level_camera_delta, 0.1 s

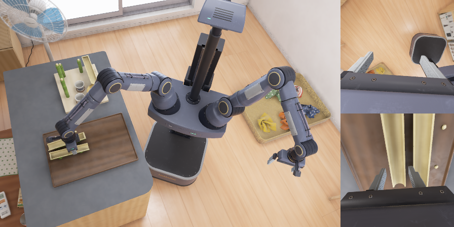R -346 1429 586, 0 100 0, -37 0 93, 52. L 688 1235 460, 0 100 0, -96 0 28, 110. Camera 1509, 10 86 50, 99 -12 0

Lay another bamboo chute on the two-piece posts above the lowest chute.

R500519500500500500500 L500500500500500500500
